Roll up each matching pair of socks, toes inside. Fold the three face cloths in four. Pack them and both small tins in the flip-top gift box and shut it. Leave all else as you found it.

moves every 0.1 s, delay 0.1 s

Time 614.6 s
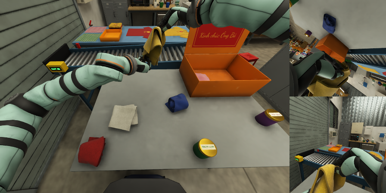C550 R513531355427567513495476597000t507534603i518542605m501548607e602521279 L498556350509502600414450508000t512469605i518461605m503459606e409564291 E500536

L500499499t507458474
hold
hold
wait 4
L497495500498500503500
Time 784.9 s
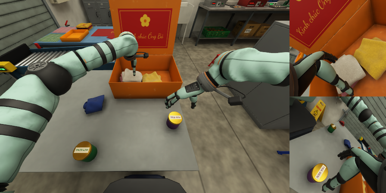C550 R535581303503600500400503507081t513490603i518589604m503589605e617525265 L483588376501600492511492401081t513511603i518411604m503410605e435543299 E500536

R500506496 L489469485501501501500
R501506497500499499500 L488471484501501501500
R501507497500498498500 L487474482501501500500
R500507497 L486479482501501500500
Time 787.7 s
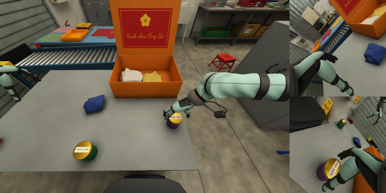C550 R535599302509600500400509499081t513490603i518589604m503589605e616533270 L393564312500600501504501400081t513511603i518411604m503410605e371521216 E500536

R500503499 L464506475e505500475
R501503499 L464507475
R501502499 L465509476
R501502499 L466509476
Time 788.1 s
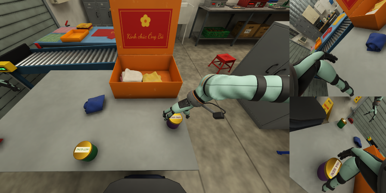C550 R536601302509600500400509499081t513490603i518589604m503589605e616534271 L375568301500600500504500400081t513511603i518411604m503410605e373521203 E500536

R500503500 L466509476
R500503499 L466510476
R501502499 L467511477
R501501499 L468511478e500511492
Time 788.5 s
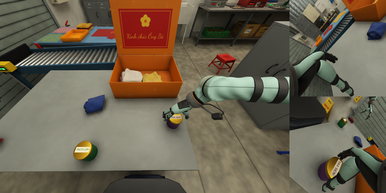C550 R535603302509600500400509500081t513490603i518589604m503589605e616534271 L360573290500600500504500400081t513511603i518411604m503410605e376523196 E500536

R500502499 L470510479
R500502499 L471510480
R501501499 L473509481
R501501499 L476508482
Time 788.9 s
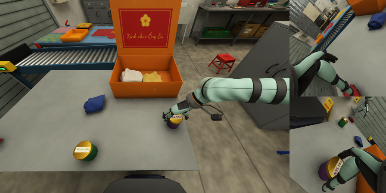C550 R535604302509600500400509500081t513490603i518589604m503589605e616535272 L348578282500600500504500400081t513511603i518411604m503410605e376527192 E500536

R501501499 L478508483
R501501499 L480507485
R501501499 L482505487500500500500
L485504489
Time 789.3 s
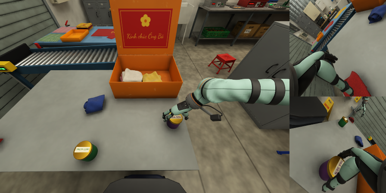C550 R536605302509600500400509499081t513490603i518589604m503589605e616535272 L336583274500600500504500400081t513511603i518411604m503410605e375530191 E500536

R500500499 L489503492
L495500495
R501499499 L499499498
hold
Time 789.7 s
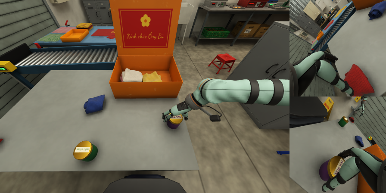C550 R536606302509600500400509499081t513490603i518589604m503589605e616536272 L330585271500600500504500400081t513511603i518411604m503410605e375532192 E500536

L501498499
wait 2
R501499499 L502497500
R502499499 L503497500
hold
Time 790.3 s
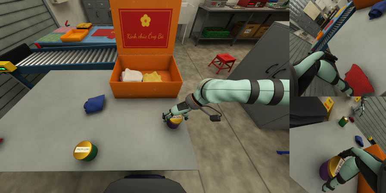C550 R536606302509600500400509499081t513490603i518589604m503589605e616536272 L330585271500600500504500400081t513511603i518411604m503410605e375532192 E500536

hold
hold
Rt500510501i500493501m500495500
Rt500515501i500487501m500490500
Rt500514501i500487501m500488500
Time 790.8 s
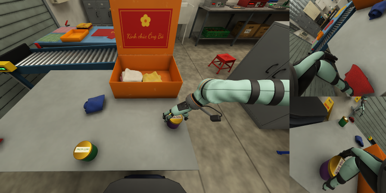C550 R536606302509600500400509499077t513496604i518584605m503586605e616536272 L331585271500600500504500400081t513511603i518411604m503410605e375532192 E500536

Rt500506500i500495500m500488500
Rt500503500i500500499m500495500
Rt500503500i500501500m500501500
Rt500516499i500493500m500497499
Rt501527496i499484500m500492499
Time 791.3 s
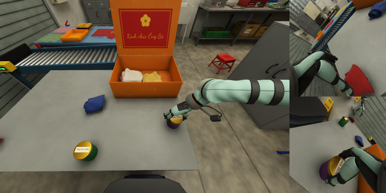C550 R536606302509600500400509499059t513504604i518576605m503576605e616536272 L331585271500600500504500400081t513511603i518411604m503410605e375532192 E500536

Rt502531494i499480499m500488499
Rt502525496i499483499m500489499
Rt501519498i500487500m501492500
Rt501514499i500491500m501495500
Rt500509500i500494501m501496500
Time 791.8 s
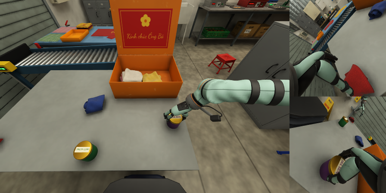C550 R536606302509600500400509499055t513509604i518575605m503576605e616536272 L331585271500600500504500400081t513511603i518411604m503410605e375532192 E500536

R500499499t500506500i499496500m500497500
Rt500506500m500496500
Rt501511499i499494500m500495499
Rt501519498i500489500m500492499
Rt501521497i500487500
Rm500491499
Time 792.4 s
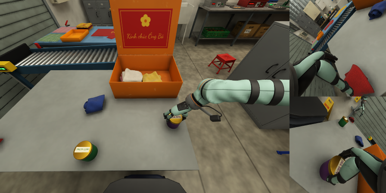C550 R536606302509600500400509500055t513508604i518575605m503576605e616536272 L331585271500600500504500400081t513511603i518411604m503410605e375532192 E500536

Rt501518498i499488500
Rt500515499i499490500m500492500
Rt500513499i499492500m501494500
Rt500512499
R500495499t500511499i500493500
R500487500t500512499
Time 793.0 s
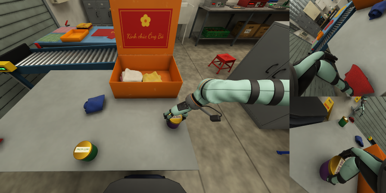C550 R536606302509600500400509499055t513508604i518575605m503576605e616536272 L331585271500600500504500400081t513511603i518411604m503410605e375532192 E500536

R501478500t500513499i500492500
R501473500e500486496
R500470501e500486496
R500470501e499488498
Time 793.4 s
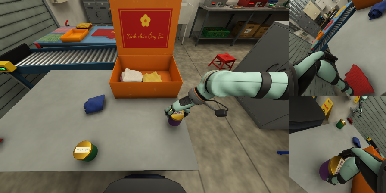C550 R535596302509600501400509500055t513508604i518575605m504576605e616532270 L331585271500600500504500400081t513511603i518411604m503410605e375532192 E500536

R500471502e498488497
R499472504
R499473507500502500500
R499472510500503500500
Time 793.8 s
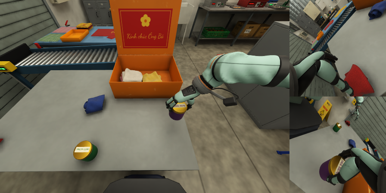C550 R535584304509600500400509500055t512508604i518575605m504576605e616526269 L331585271500600500504500400081t513511603i518411604m503410605e375532192 E500536

R498472512500503500500t501512499
R497473515500503501500
R497475517500503501500
R497478517500504500500
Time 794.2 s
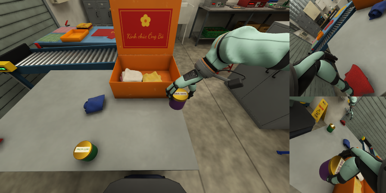C550 R534573310508600500400508505055t513508604i518575605m504576605e613523270 L331585271500600500504500400081t513511603i518411604m503410605e375532192 E500536

R497482518500504500500
R497487519500503500500
R497491519501502500500e487496511
R497494520
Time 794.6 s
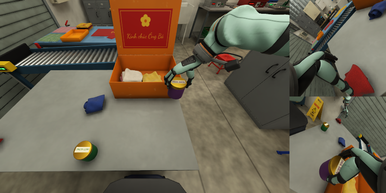C550 R532566319508600498401509509055t513508604i518575605m504576605e609521274 L331585271500600500504500400081t513511603i518411604m503410605e375532192 E500536

R496497522501501500500
R495498525
R495498527501502500500
R495498529
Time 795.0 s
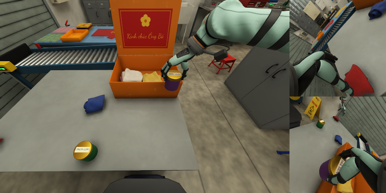C550 R529565330509600499401509511055t513508604i518575605m504576605e603521279 L331585271500600500504500400081t513511603i518411604m503410605e375532191 E500536

R496498529
R495498528500501500500
R495498526
R496498523t502512499i499493500e480512514
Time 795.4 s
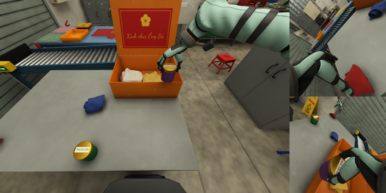C550 R527565343509600498401509512055t513508604i518575605m504576605e594523286 L331585271500600500504500400081t513511603i518411604m503410605e375532191 E500536

R497498520e481513513
R497499516501501500500e484510509
R497502511e487511508
R498510507501499500500e491516507
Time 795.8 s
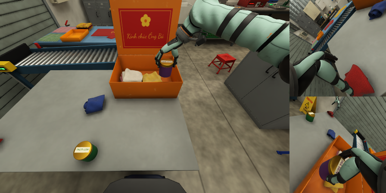C550 R525565351509600498401509513055t514508604i518575605m504576605e586527291 L331585271500600500504500400081t513511603i518411604m503410605e375532191 E500536

R500519505501497500500e494519506
R500528505501497500500e495521506
R499530504501497500500t499512499
R500527502500497500500
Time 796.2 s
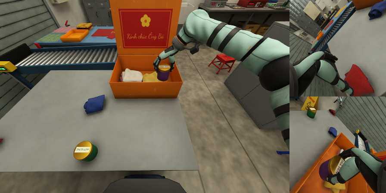C550 R524575354509600499401509509055t514508604i518575605m504576605e583535294 L331585271500600500504500400081t513511603i518411604m503410605e375532191 E500536

R500518500500497500500
R500507499
hold
hold
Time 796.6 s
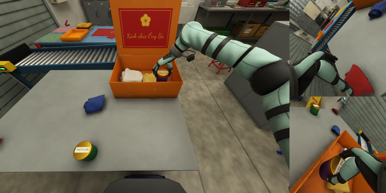C550 R524582355509600499401509506055t513508604i518575605m504576605e582540295 L331585271500600500504500400081t513511603i518411604m503410605e375532191 E500536

hold
R501504499
R501511499501499501500
R501516498500498500500
R501518498500498500500
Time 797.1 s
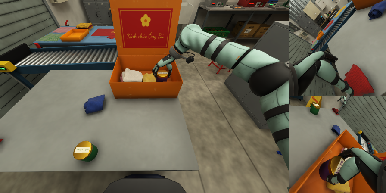C550 R524584355509600499401509506055t513508604i518575605m504576605e583542295 L331585271500600500504500400081t513511603i518411604m503410605e375532191 E500536

R501520499500498500500
R501521499500498500500
R501520498501498500500
R501518498501498500500
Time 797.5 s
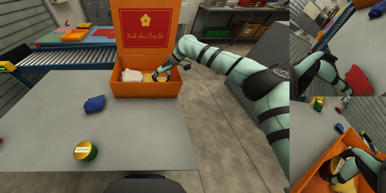C550 R524594355509600499400509502055t513508604i518575605m504576605e582547296 L331585271500600500504500400081t513511603i518411604m503410605e375532191 E500536

R501514499500498500500
R501509499
R501504498
hold
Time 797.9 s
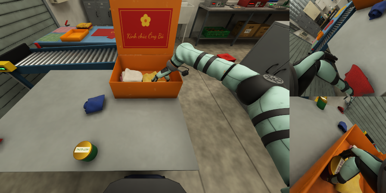C550 R524601355509600500400509500055t513508604i518575605m504576605e581551296 L331585271500600500504500400081t513511603i518411604m503410605e375532191 E500536

R501498499
hold
hold
R501499499
R501500499
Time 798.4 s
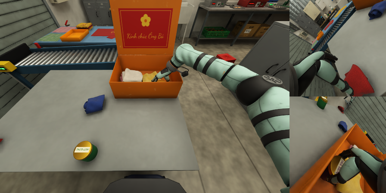C550 R524602355509600500400509500055t513508604i518575605m504576605e581552296 L331585271500600500504500400081t513511603i518411604m503410605e375532191 E500536

R501501498
R501501498
R501501499
R500501499
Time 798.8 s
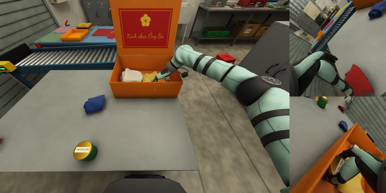C550 R524603355509600500400509500055t513508604i518575605m504576605e581552296 L331585271500600500504500400081t513511603i518411604m503410605e375532191 E500536

R500501499
R501501499e497499501
R501501498t499511499
R501501498
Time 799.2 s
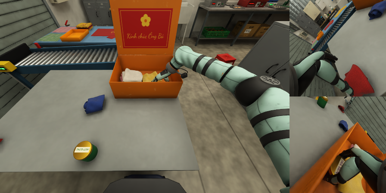C550 R524605355509600500400509500056t513508604i518575605m504576605e581553296 L331585271500600500504500400081t513511603i518411604m503410605e375532191 E500536

hold
Ri500494500m500495500
hold
Rt501511500
R501498499500500500500i500495500
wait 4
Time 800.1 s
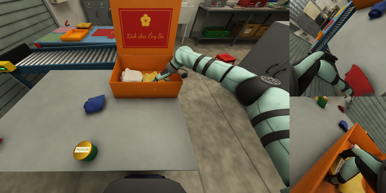C550 R524605355508600500400508500056t513507604i518575605m504576605e581552296 L331585271500600500504500400081t513511603i518411604m503410605e375532191 E500536

R501498499
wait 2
Rt500510499
R501499498t500505500i500497500m500498500
R501500499t500499500i500501500m500501500
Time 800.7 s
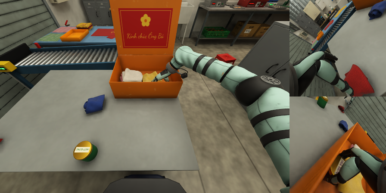C550 R524605355509600500400509500056t513507604i518575605m504576605e581552296 L331585271500600500504500400081t513511603i518411604m503410605e375532191 E500536

R501500499
R501500499t500499500i500502500m500502500
Rt500498500i500502500m500502500
Rt500497500i500503500m500503500
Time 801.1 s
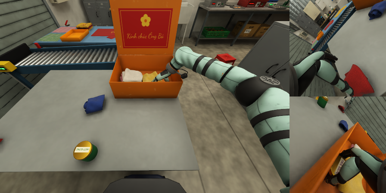C550 R524605355509600500400509500059t513505604i519577605m503578605e581553296 L331585271500600500504500400081t513511603i518411604m503410605e375532191 E500536

Rt500490500i500508500m500508500
Rt500488500i499509500m500509500
Rm500506500
Rm500501500
